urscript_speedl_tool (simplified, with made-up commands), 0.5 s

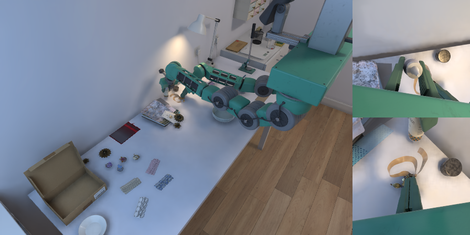R 43 983 1311, -49 87 3, -31 -21 93, 0. L -62 934 1316, -22 89 39, 87 0 49, 31. Base. Camera 993, 1 67 75, 100 -1 0

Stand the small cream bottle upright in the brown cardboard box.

right: speedl(in_tool([0.000, 0.000, 0.000, 0.00, 0.00, 0.00]), a=5)
right: rq_move(255)
left: speedl(in_tool([-0.002, -0.050, -0.021, 0.00, 0.00, 0.00]), a=5)
left: rq_move(191)
set_base([0.000, 0.000, 0.000])
